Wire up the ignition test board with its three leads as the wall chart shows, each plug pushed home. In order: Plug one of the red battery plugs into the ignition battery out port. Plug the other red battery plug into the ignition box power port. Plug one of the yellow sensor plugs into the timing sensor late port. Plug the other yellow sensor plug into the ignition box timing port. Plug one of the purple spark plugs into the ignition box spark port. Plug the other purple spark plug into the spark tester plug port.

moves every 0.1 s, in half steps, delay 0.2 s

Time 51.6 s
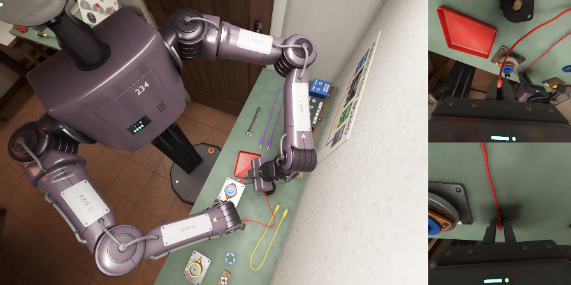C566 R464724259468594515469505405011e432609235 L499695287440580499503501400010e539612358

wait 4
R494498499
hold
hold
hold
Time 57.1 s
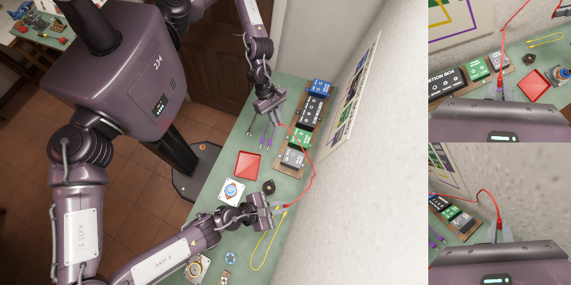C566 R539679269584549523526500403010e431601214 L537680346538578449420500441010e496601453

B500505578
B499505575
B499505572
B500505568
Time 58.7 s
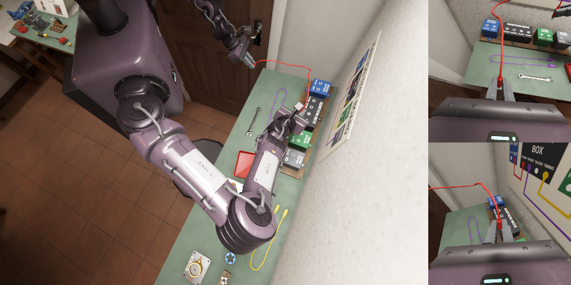C566 R561679352559549564573500432010e499601248 L518680416559578477463500407010e427601484

hold
hold
hold
hold
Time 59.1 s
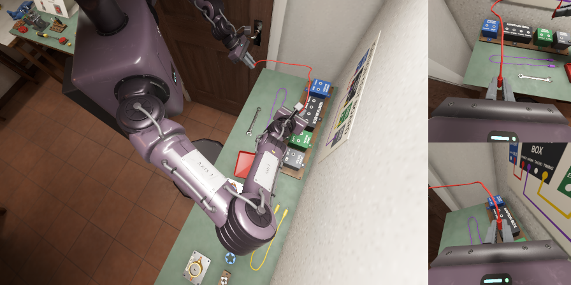C566 R561679352559549564573500432010e499601248 L518680416559577477463500407010e427601484

L509500496500498498500
L525504491499496496500
L548508487500492492500
L572512482501488488500
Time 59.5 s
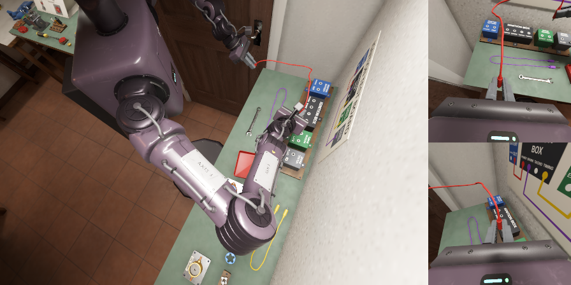C566 R561679352559549564573500432010e499601248 L521681415560577477465500406010e429602484

L592514475499484485500
L606516470498482483500
L610514469498484481500
L610514469498484481500e584540448
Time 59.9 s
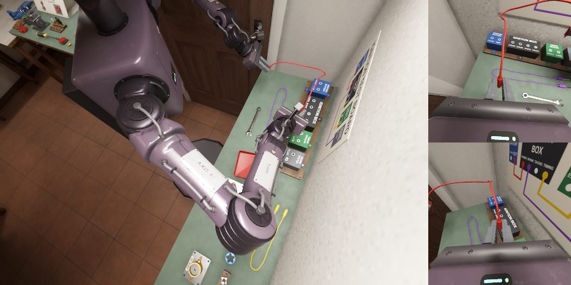C566 R561679352559549564573500432010e499601248 L541684410570570484475503403010e445610479

L610514470498484481500e584536440
L610512470498484481500
L608516470498482481500
L607518472497482479500
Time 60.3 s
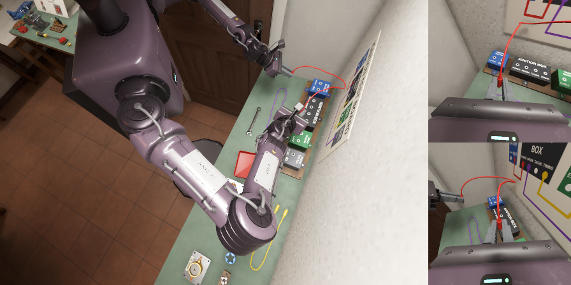C566 R561679352559549564573500432010e499601248 L566688404580560492488504401010e463619466

L598520476497484477500
L585522481497484477500
L562522488497484479500
L542520496496486481500
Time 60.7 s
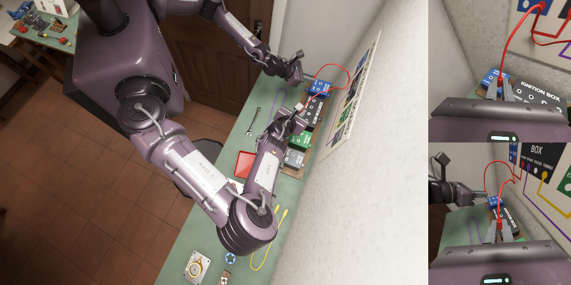C566 R561679351559549564573500432010e499601248 L588693398589546502501503400010e475627447

L524514502497492487500
L509508504498494491500
L501502504
L498500501
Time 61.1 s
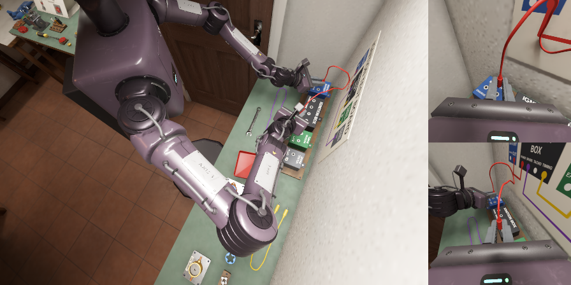C566 R561679351559549564573500432010e499601248 L595697397593537508509500400010e478632436

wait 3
L496498501
L495498503
L495498505
hold
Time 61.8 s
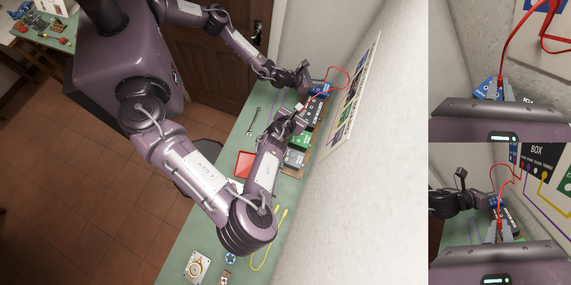C566 R561679351559549564573500432010e499601248 L595697397593536509510500400010e478632435

hold
hold
L495502503
L493508504
L493514503
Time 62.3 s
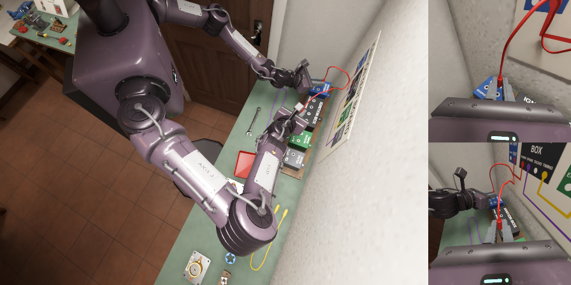C566 R561679351559549564573500432010e499601248 L595697398593536509510500400010e478632435

L496516501
L496514501
L497512503502500500500
L498510501
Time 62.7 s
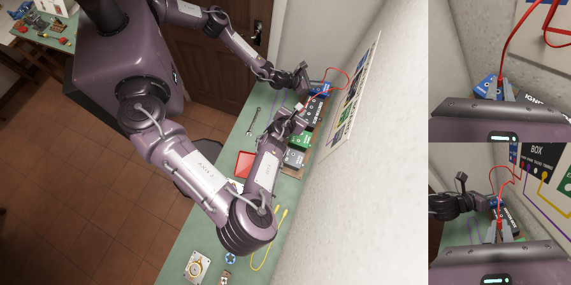C566 R561679351559549564573500432010e499601248 L594701398593536509509500400010e478634433

L496510499
L496508501
L497508503
L497508503
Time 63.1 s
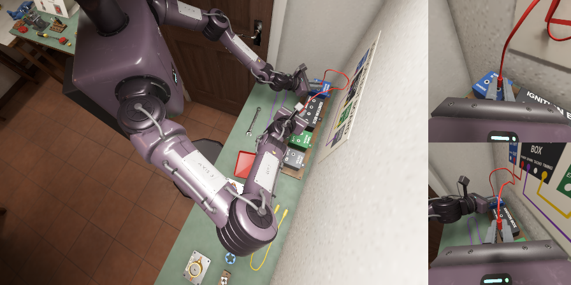C566 R561679351559549564573500432010e499601248 L595704398593537509509501400010e478635431

L496508501
hold
L496506501
hold
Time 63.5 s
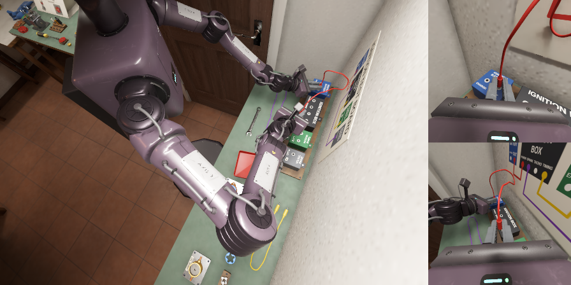C566 R561679351559549564573500432010e499601248 L595705398593536509510501400010e478636430

hold
L495516503501502504500
L495528505503502507500
L495538505502502509500
L494546507504502511500
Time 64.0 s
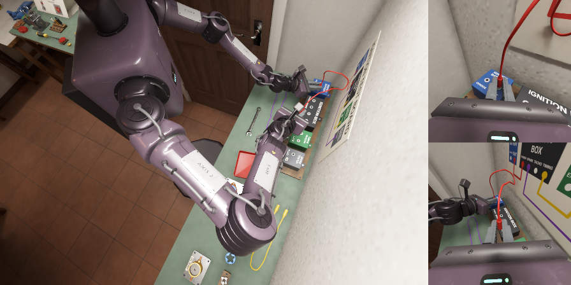C566 R561679351559549564573500432010e499601248 L595705398593536509509501400010e478636429

L494548507503502513500
L494544507
L494546507
L494546507503500513500
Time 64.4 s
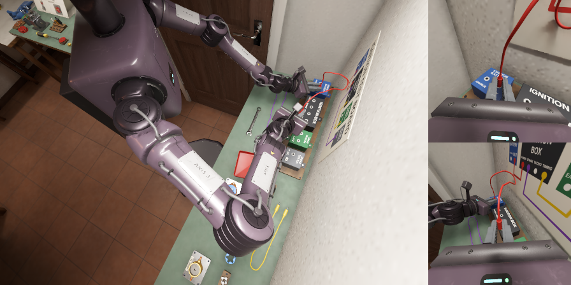C566 R560679351559549564573500432010e499601248 L595707398593536508508501400010e478637426

hold
hold
L495536505502500511500
L495528505500500508500
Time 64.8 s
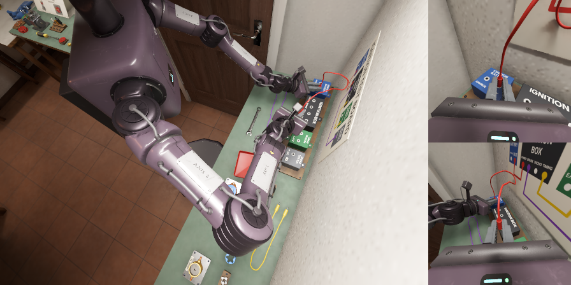C566 R560679351559549564573500432010e499601248 L595707398593536508508501400010e478637426

L495518503501500506500
L495508503499500504500
L496504501
L498498501500500502500
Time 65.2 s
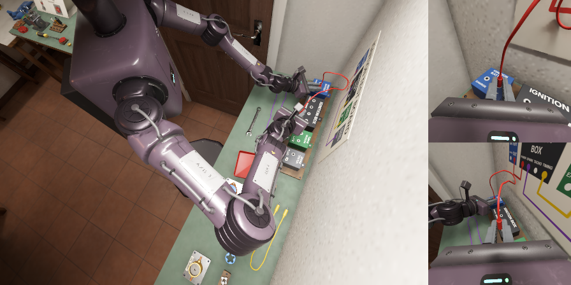C566 R561679351559549564573500432010e499601248 L595707398593536508509501400010e478637428

L498494501500500500500
L498492501
L498490501499498498500
hold
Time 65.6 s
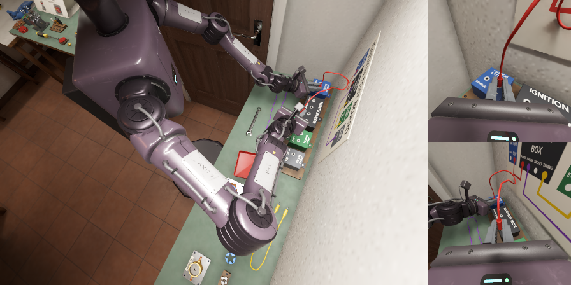C566 R561679351559549564573500432010e499601248 L595707398593537508509501400010e478636429

hold
L498492501500500498513
L498494501
hold
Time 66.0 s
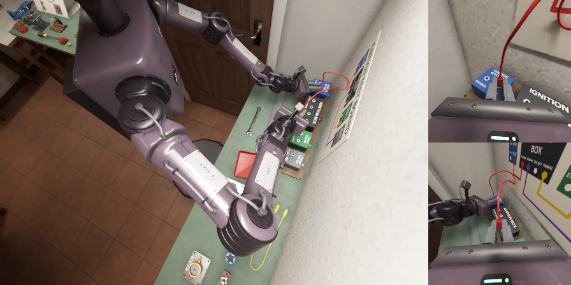C566 R561679351559549564573500432010e499601248 L595707398593537509509500400010e478636429

L494500501
hold
hold
hold
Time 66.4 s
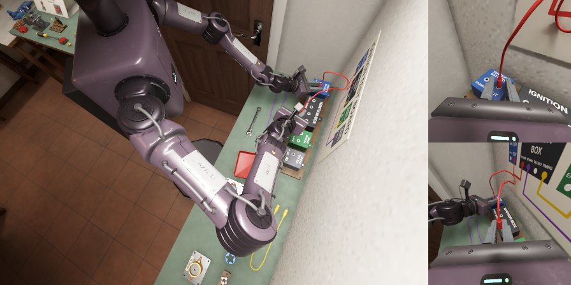C566 R561679351559549564573500432010e499601248 L595706398593536509509500400023e478636429

hold
L485494501
L473490502
L453480507
L433470515500500502500
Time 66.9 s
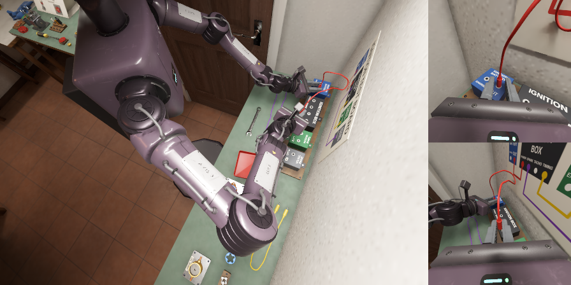C566 R561679351559549564573500432010e499601248 L593706398593536509509500400023e477636432

L416462525498500510500
R497498503 L406456533498500518500
R502502509500506500500 L402452539498500524500
R510506517500512500500 L404452541497500528500
